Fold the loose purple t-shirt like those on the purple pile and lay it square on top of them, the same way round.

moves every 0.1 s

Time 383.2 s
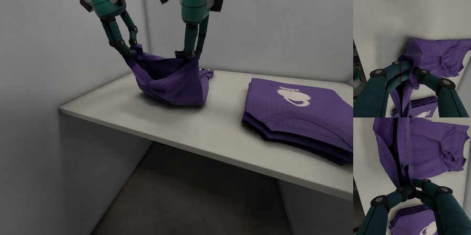C537 R513516337505591542536460584000t500495642i512506644m488504644e573477275 L467514355519594529537466587000t500508643i512491645m488491645e403482290 E510538

B509498500
B521496500
B533494500
B543492499
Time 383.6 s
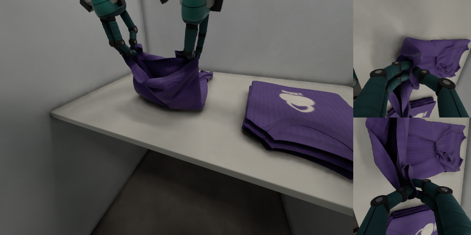C538 R515518342505591542536459584000t500495642i512506644m488504644e574479279 L469515360519594529537466587000t500508643i512491645m488491645e404484294 E510538

B551491499
B557490500
B561489500
B564488500
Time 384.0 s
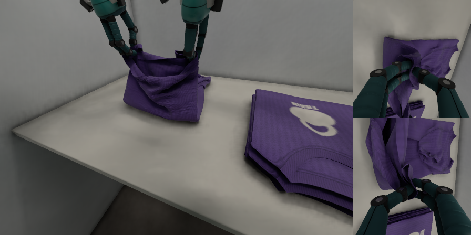C538 R516511342504591542534459585000t500495642i512506644m488504644e576473279 L470509359518594529535466587000t500508643i512491645m488491645e406478290 E510538

B564488499
B562488499
B557489499
B551491500
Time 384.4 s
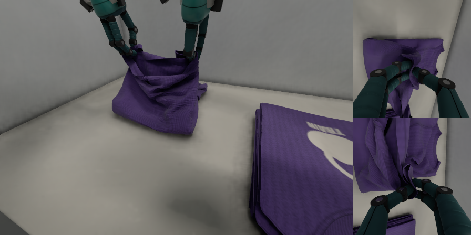C538 R514518339504591541535460585000t500495642i512506644m488504644e573479275 L468516356518594529536466587000t500508643i512491645m488491645e404484288 E510538

B543492500
B534494500
B523496500
B511498500
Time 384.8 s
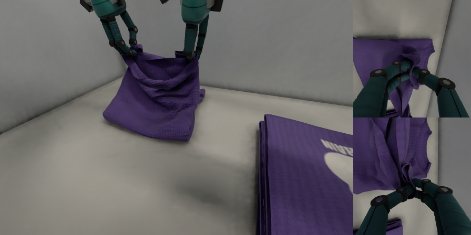C538 R514516339504591541535460584000t500495642i512506644m488504644e574476277 L468513356518594528536467587000t500508643i512491645m488491645e404482290 E510538

hold
hold
hold
hold
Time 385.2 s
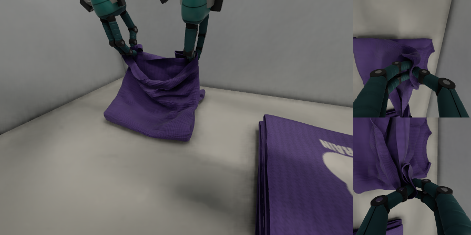C538 R514515339504591542535459584000t500495642i512506644m488504644e575477278 L468513356518594529536466587000t500508643i512491645m488491645e405482291 E510538

hold
hold
hold
hold
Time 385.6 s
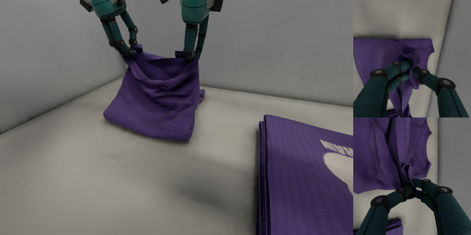C538 R514515338504591542535460584000t500495642i512506644m488504644e574477277 L468513356518594529536466587000t500508643i512491645m488491645e405482291 E510538

hold
hold
hold
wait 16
R501502502 L501502502
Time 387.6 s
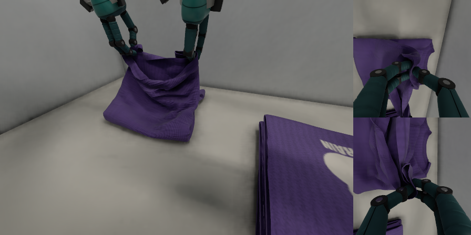C538 R514515339504591542535460584000t500495642i512506644m488504644e574477277 L468513356518594529536466587000t500508643i512491645m488491645e405482290 E510538

R501504504 L501504504
R502506506501500500500 L502506506501500500500
R503507508502500499500 L502508508502500500500
R503510510 L502511509502500499500
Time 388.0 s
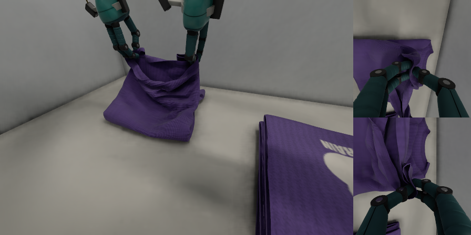C538 R515518342505590543535458584000t500495642i512506644m488504644e574478277 L469516359519593530536465586000t500508643i512491645m488491645e406483291 E510538

R503511511502500500500 L503512510502500499500
R504512512502500500500 L503512511502500500500
R504512511502499499500 L503512511502499500500
R504512510502499499500 L503512510502499499500
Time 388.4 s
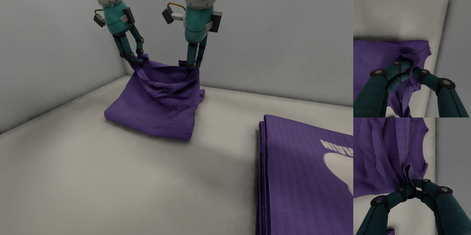C538 R517524347506589545534456583000t500495642i512506644m488504644e573480277 L471521363519592533535462586000t500508643i512491645m488491645e408485291 E510538

R504512510502500499500 L503514510502500499500
R503512510502500500500 L503514510503500500500
R504513510502500500500 L502513509
R504513510503500499500 L503513509502500499500
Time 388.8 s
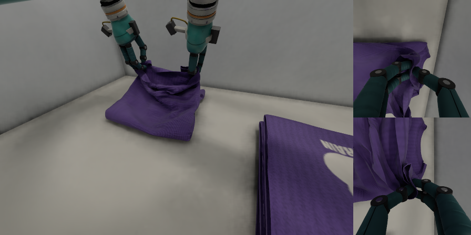C538 R518529351506588548534453582000t500495642i512506644m488504644e573482276 L472527368520591536534460585000t500508643i512491645m488491645e411487292 E510538

R503514509 L503513509503500499500
R502514509502500499500 L502514509503500499500
R503513509503500499500 L502514509
R504513509 L502515509502500499500
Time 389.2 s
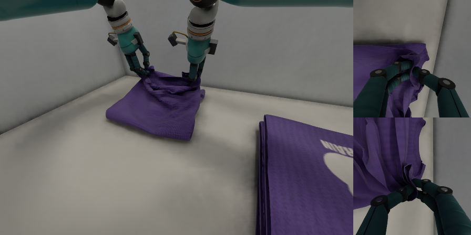C538 R520535355508586551533449580000t500495642i512506644m488504644e571485276 L473533372521590538534456583000t500508643i512491645m488491645e413490292 E510538

R504515508502500500500 L502514508503500499500
R503515507503500500500 L502515507
R502515506503500499500 L502515507502500500500
R502515507 L502515507503500499500
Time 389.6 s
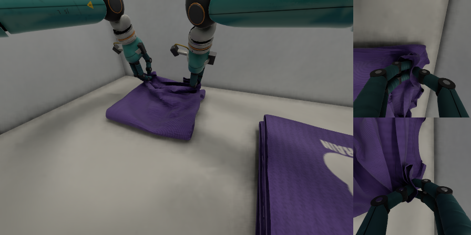C538 R521541358509584554533447578000t500496642i512506644m488504644e570488275 L474539375522588541533453582000t500508643i512491645m488491645e416493291 E510538

R503515506502500499500e496503500 L501515506
R503514505 L501514505502500500500
R502511504502500500500 L501512504502500500500
R501510503 L501510503
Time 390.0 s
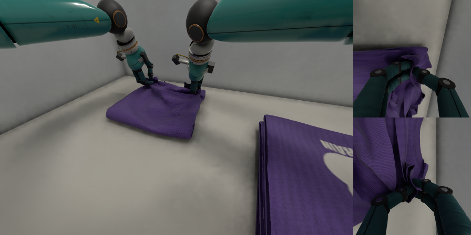C538 R522547360509583556532445577000t500496642i512506644m488504644e569490275 L475545378523587544533451581000t500508643i512491645m488491645e417496291 E510538

R501507502 L500507502
L500503501501500500500
hold
hold
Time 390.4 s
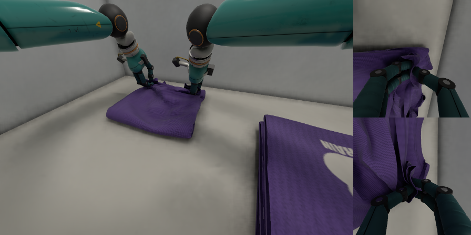C538 R522548361509582556532445577000t500496642i512506644m488504644e568491275 L475546378523587544533450580000t500508643i512491645m488491645e418496291 E510538

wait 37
R500500501 L501500501
R500500502t500519489i500484492m500486493 Lt500476486i500520491m500519491
R500499502t500507497i500494498m500496499 L501499502t500482491i500515494m500514494
R500499502t500493502i500505501m500507502 Lt500496498i500503499m500503499
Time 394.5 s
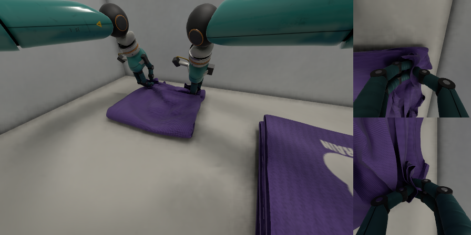C538 R522548361509582556532445577000t500495642i512506645m488505644e568491275 L475546378523587544533450580000t500508643i512492645m488491645e418496291 E510538

R501499502t500489503i500508502m500510503 L501499502t500506502i500495502m500495502
Rt500488503i500509502m500511502 L501500502t500509502i500492502m500492502
R501499502t500490502i500508501m500508501 L501500502t500510502i500491501m500491501
L500500502499500499500
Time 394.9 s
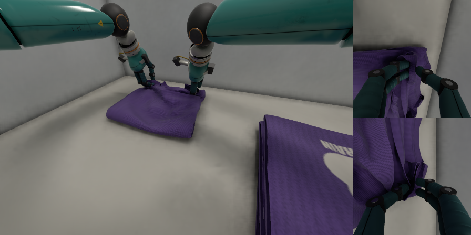C538 R523548362509582556532444577014t500484645i512515647m488515646e568491275 L476546379523587544533450580014t500516645i512485647m488485647e419496291 E510538

R500500501t500496500i500504500m500503500 L500499502
R500500501t500495500i500504500m500504500 L500499501500500500500t500503500i500496500m500496500
R500499502t500495500 L501499501
R500499502t500494500i500504500m500505500 L501499502t500504500i500496500m500496500
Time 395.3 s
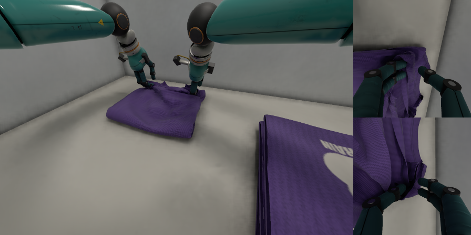C538 R523548363509582556532444577024t500478645i512520647m488519646e567490275 L476546380524587544533450580023t500521646i512480646m488480646e420495292 E510538

R500500502t500495500
R501500502 L501500501
hold
hold
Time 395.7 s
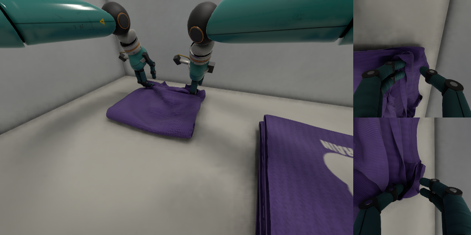C538 R523547363509582556532444577032t500474645i512522647m488523646e567490275 L476545380524587544533450580029t500524646i512478646m488478646e421495292 E510538

hold
Rt500501500
R500499500 L500499501
R500497501 L500498502499500500500
R501494503499500500500i500501500 L501495503t500501500i500499500m500499500
R502492504498500500500t500501500 L502493504498500501500
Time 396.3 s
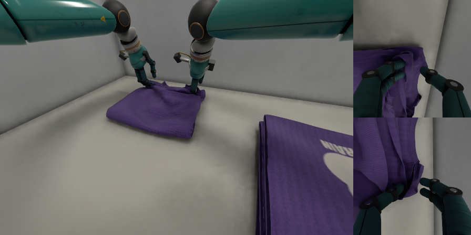C538 R524546364509583555532445577031t500475645i512523647m488523646e566489275 L476544381523587543533451581030t500524646i512477646m488477646e422494293 E510538

R501490504498500500500m500501500 L502490504498500501500i500499500m500499500
R501488504498500501500i500501500 L501488504497500501500i500499500
R501487503498500501500t500499500i500501500m500502500 L500487503497500501500t500501500i500498500m500498500
R501487501497500501500i500501500 L500487502497500501500
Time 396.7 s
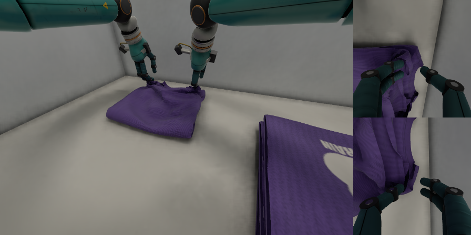C538 R524541365508585552533448579032t500475645i512524647m488524647e566486276 L477539383522589539534455583032t500525646i512476647m488476646e425490295 E510538

R501487500497500501500t500498500i500502500m500502500 L500487501t500502500i500498500m500498500
R501486500 L500486500498500501500
R500487500498500500500t500498500i500502500 L499487500498500501500t500502500m500499500
R500488499m500501500 L499488499498500501500i500499500m500499500
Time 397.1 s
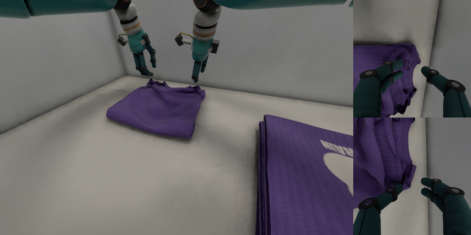C538 R524535365507587549533451581035t500473645i512526647m488525647e565483277 L476533383520591536534458584035t500527646i512475647m488475647e427486297 E510538

R500490499498500501500m500501500 L499491499498500500500m500499500
R500493499 L499493499
R501496499 L499496500
hold
